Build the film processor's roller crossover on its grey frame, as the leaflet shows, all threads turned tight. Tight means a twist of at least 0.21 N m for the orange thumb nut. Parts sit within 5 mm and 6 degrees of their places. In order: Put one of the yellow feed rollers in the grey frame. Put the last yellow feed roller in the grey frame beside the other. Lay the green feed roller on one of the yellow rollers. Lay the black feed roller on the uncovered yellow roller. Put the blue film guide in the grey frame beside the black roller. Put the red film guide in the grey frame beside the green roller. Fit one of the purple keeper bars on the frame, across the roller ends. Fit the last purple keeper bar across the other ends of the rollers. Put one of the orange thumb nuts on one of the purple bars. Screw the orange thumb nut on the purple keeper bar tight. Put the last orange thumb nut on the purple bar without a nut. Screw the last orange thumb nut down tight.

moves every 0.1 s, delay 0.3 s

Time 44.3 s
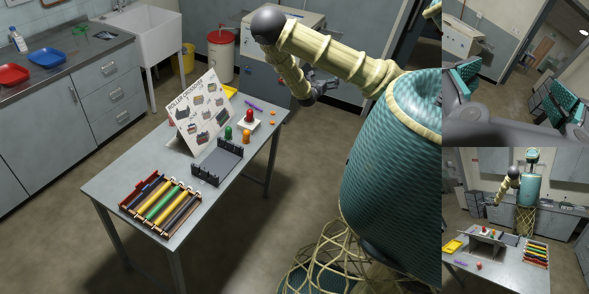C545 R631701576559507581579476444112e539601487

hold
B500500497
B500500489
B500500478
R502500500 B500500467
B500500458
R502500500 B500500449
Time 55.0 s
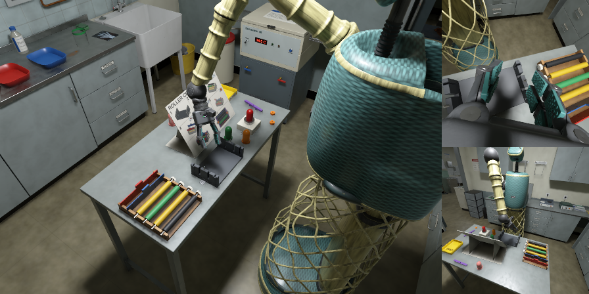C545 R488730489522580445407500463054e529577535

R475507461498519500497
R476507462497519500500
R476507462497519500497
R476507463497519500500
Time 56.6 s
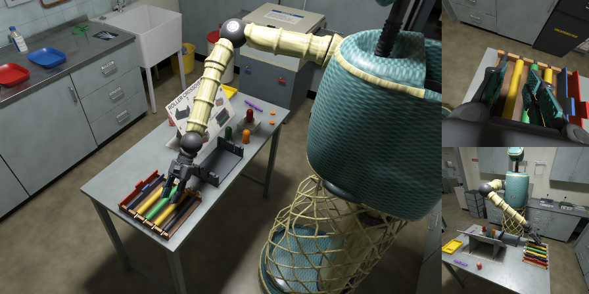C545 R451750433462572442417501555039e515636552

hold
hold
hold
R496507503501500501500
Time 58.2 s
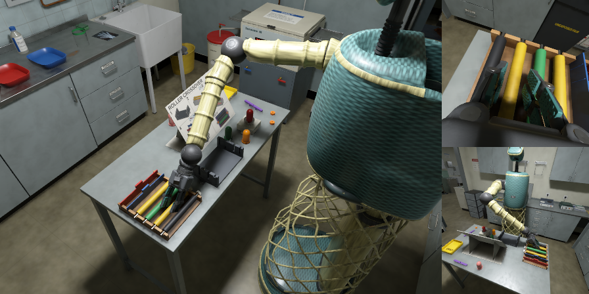C545 R449767434461572443417499556039e516654553

R500499499
R500495499
R501490500
R501484500
R501481500
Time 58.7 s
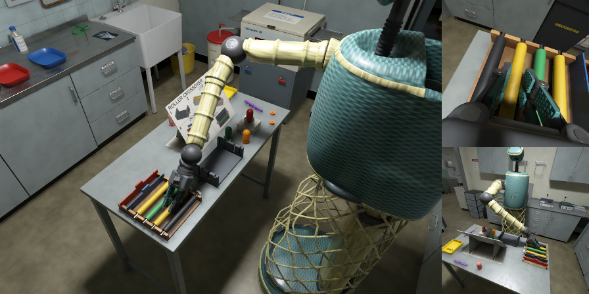C545 R449767434461572443417499556024e516654553

R500487500
hold
hold
hold
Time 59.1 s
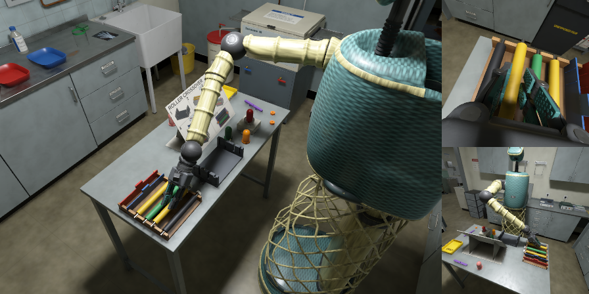C545 R449761434461572443417499556024e515649554

R510493503
R521486505
R531479510
R539475516
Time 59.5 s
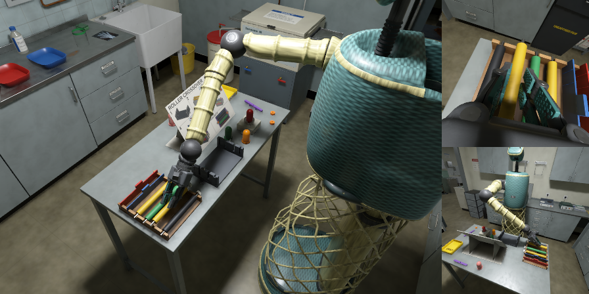C545 R449760434461572443417499556024e515647553

R543474521
R543476524
R541480528
R538482534
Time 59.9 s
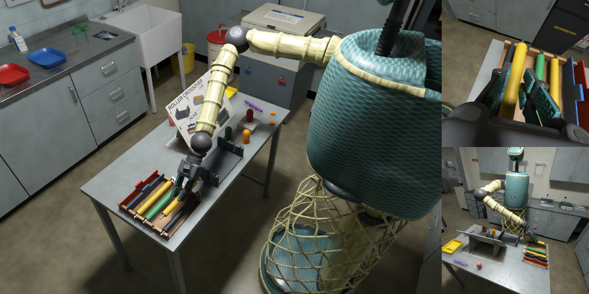C545 R461751439460572443417499556024e521647567

R534486539
R531490543
R529493546
R525496548
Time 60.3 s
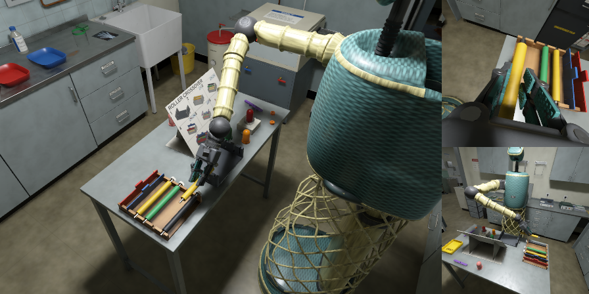C545 R479742451460572443417499556024e532644585

R521500548
R519504549
R518508546
R516512543
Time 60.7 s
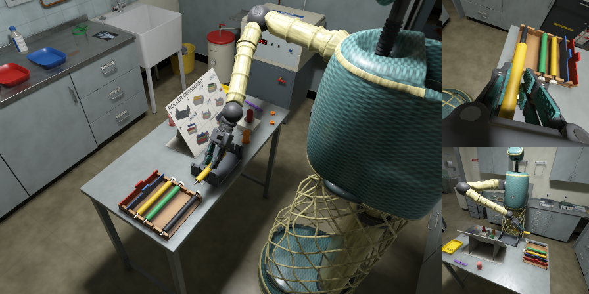C545 R492739471460572443417499556024e548639603

R513518534
R509523524
R505521513
R502515505
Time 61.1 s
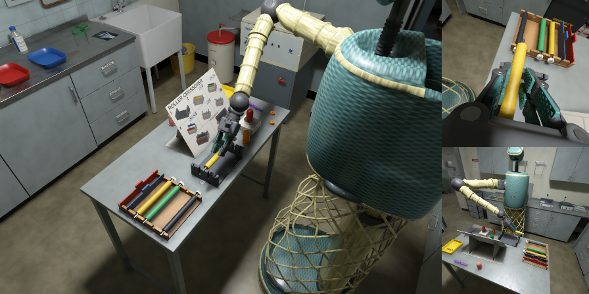C545 R500742491461572442417500556024e564634615

R500508500
R500502499
hold
hold
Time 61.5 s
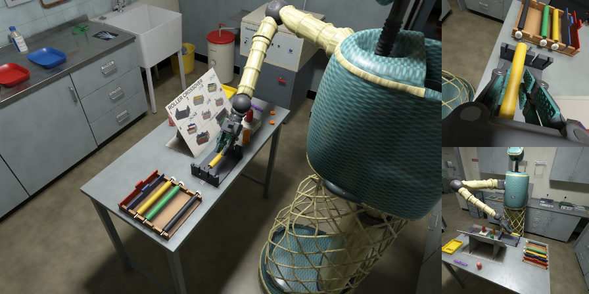C545 R503750498461572442417500556024e568639619

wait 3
R500499498
hold
R500499500
hold
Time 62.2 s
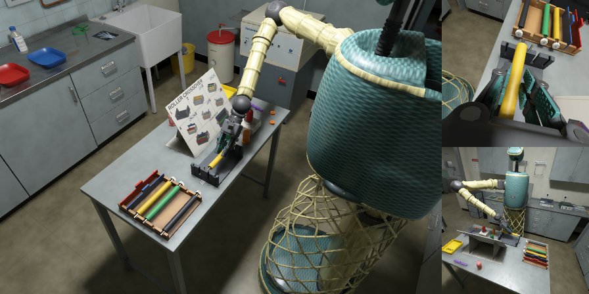C545 R503751498461572443417500556024e568640619

hold
R500501499
R500503499
R500507499
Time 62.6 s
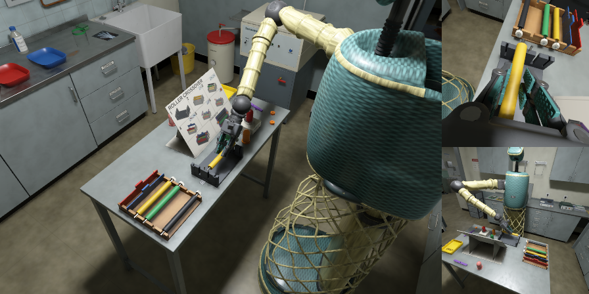C545 R503751498461572443417500556024e568640619

R500511500
R500516500
R500519500
R500520499
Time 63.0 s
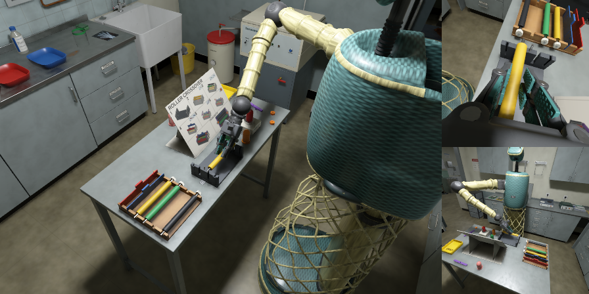C545 R503753497461572443417500556024e568642618

R500518499500500501500
R500515500
R501510500
R501505500
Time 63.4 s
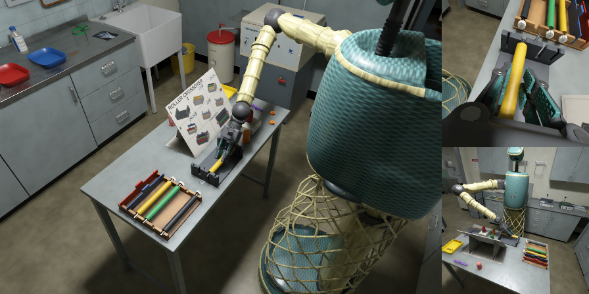C545 R503761497461572443417500556024e568650618

hold
hold
hold
R500499500500500500512
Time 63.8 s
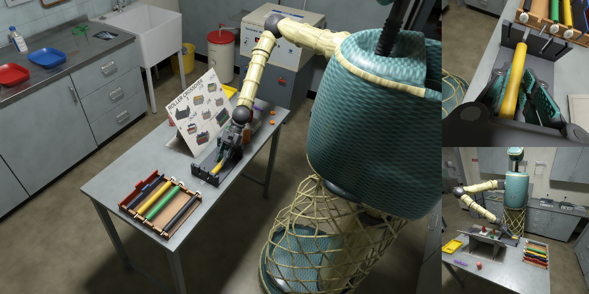C545 R503766497461572443417499556024e569655618

hold
hold
hold
R500499500
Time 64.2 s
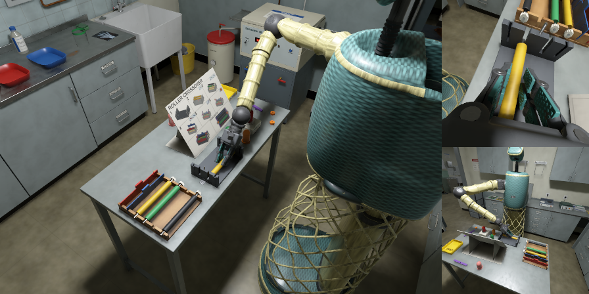C545 R503766498461572443417499556029e569655618

R500491500
R499480499
R495469496
R490463493
R480463486
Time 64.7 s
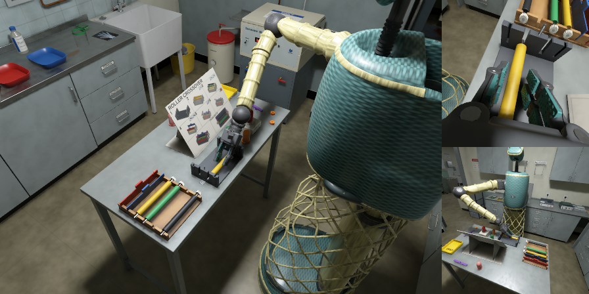C545 R503764498461572443417499556036e569654618

R471467479
R465472475
R462476473
R461480473
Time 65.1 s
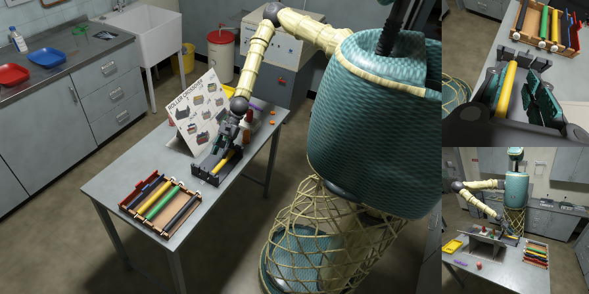C545 R498749494460572443417499556036e564639616

R460484472
R459487471
R459490471
R459494471
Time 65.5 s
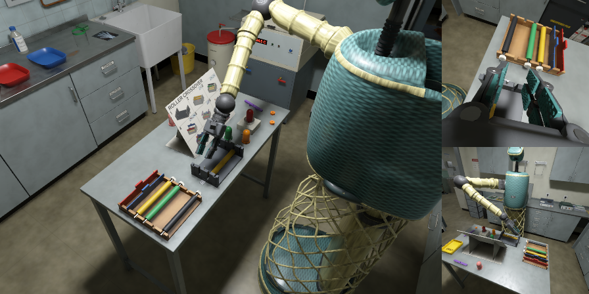C545 R482738483461572443417499556036e548626602

R458497470500500500500
R458502471
R459505472
R460509472
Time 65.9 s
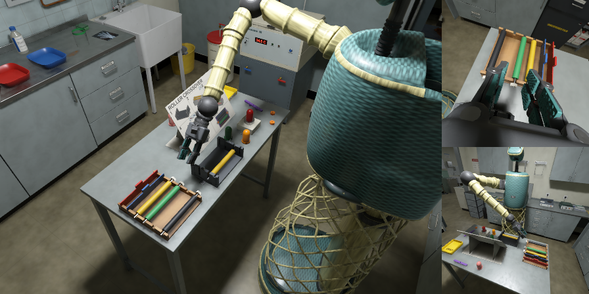C545 R463734471461572443417499556036e534616582

R461513473
R464519475
R468524478
R477527484
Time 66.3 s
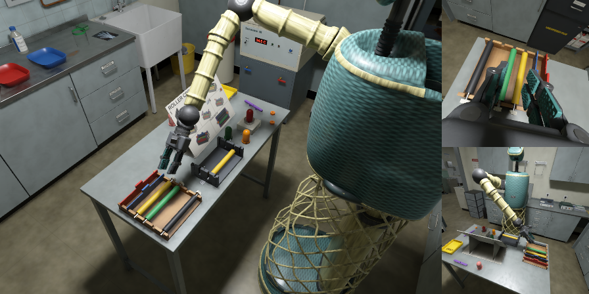C545 R445736458461572442417500556036e521611557

R486528491
R493523498
R498516500
hold
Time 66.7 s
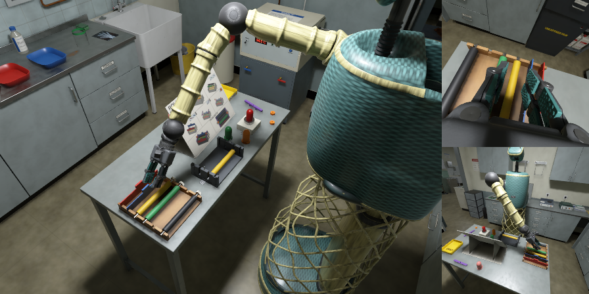C545 R430746448461572442417500555036e513616536

R501502500
hold
hold
R500508501
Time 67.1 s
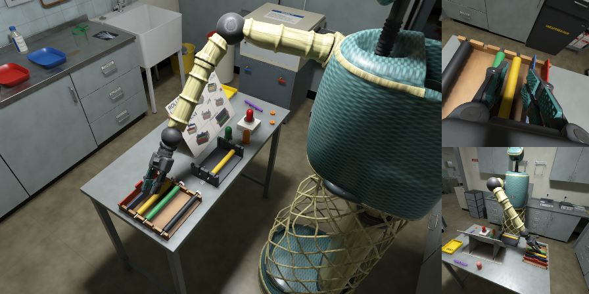C545 R429753447461572443417499556036e512624535

R500517501
R500524500
R500526500
R500522500
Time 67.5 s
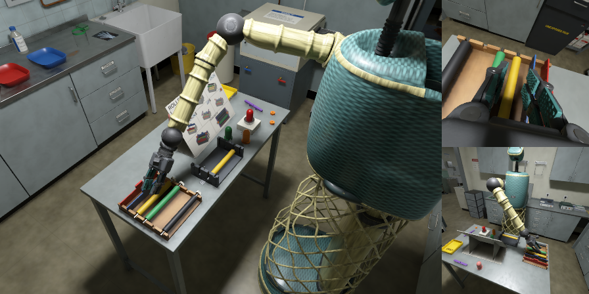C545 R429754448461572443417499556036e511625536

R500514501501500500500
R500507501
R500501500
hold
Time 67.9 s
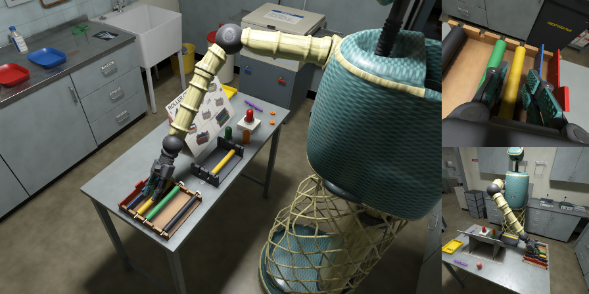C545 R429765448461572443417499556036e511635536

R500500500500500500464
hold
hold
hold
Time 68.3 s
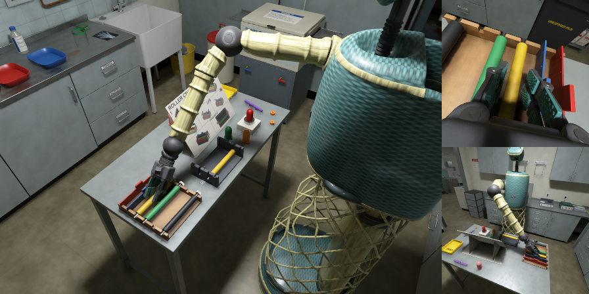C545 R429766448461572443417499556036e510636536

R500498500
R500495500
R500490500
R501484500
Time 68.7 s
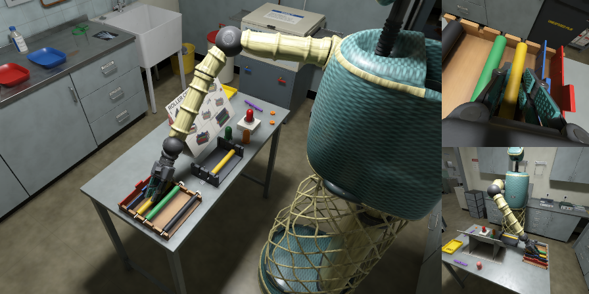C545 R429767448461572443417499556024e510636535

R501481500
R501487500
hold
hold
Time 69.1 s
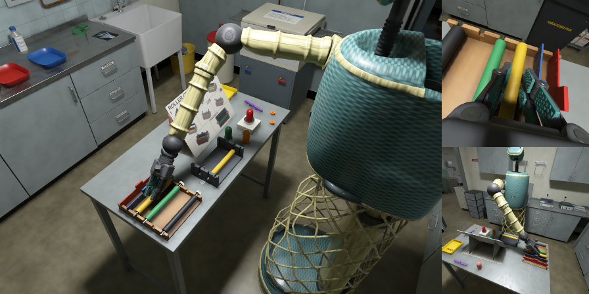C545 R428763448461572443417499556024e511633536

hold
R506492506
R514484512
R523477521
